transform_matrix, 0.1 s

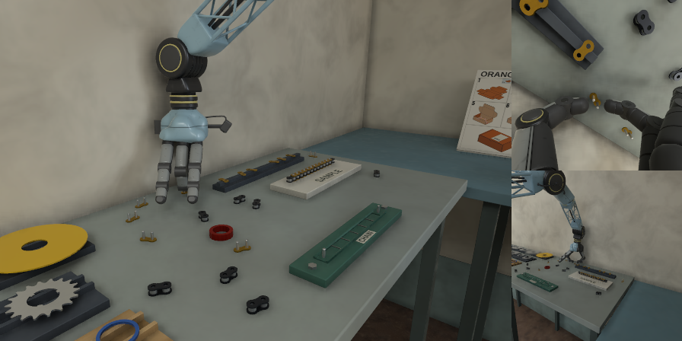R 870 46 874, -5 7 -100, -69 72 8, 23, tips 0 -25 158, 30 125 157, 0 22 160, -30 125 157. Camera 221 524 1159, 65 -70 -30, -74 -68 0
matrix: -0.723 -0.689 -0.054 0.870 -0.691 0.720 0.066 0.046 -0.007 0.085 -0.996 0.874; gripper: 0.023; thumb: 0.000 -0.025 0.158; index: 0.030 0.125 0.157; middle: 0.000 0.022 0.160; ring: -0.030 0.125 0.157

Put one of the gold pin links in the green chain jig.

matrix: -0.723 -0.689 -0.053 0.870 -0.691 0.720 0.066 0.046 -0.007 0.084 -0.996 0.868; gripper: 0.024; index: 0.030 0.126 0.157; ring: -0.030 0.126 0.157
